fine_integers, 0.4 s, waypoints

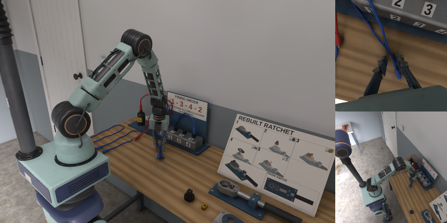R 520 27 38, 11 8 -99, 51 -86 -1, 30. Base. Camera -338 -742 737, 70 59 -40, 65 -76 1
51978,2672,3831,-29809,-8174,-1999,2952,0,0,0

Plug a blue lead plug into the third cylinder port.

51934,2586,3827,-29769,-8304,-1999,112,-16,-7,1
